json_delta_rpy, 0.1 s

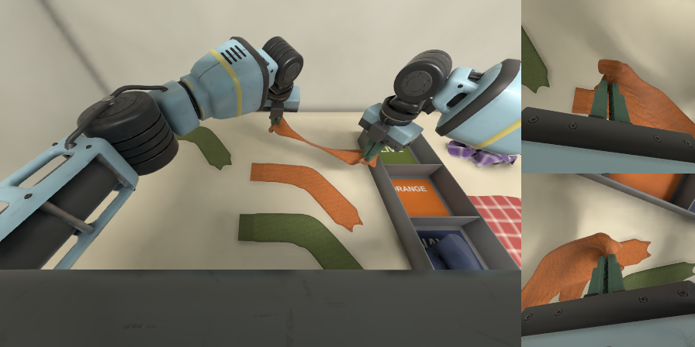R 504 -288 967, -1 0 -100, -86 -51 1, 3. L 651 -47 966, 31 -2 -95, -7 -100 0, 5. Base. Head 0 54. Camera 165 -1 1347, 59 0 -81, 0 -100 0

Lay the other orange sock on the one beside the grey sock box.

{"right": {"position": {"x": -0.2, "y": -2.0, "z": -0.8}, "grip": 0.00}, "left": {"position": {"x": 0.5, "y": -1.1, "z": -0.7}, "grip": 0.06}}
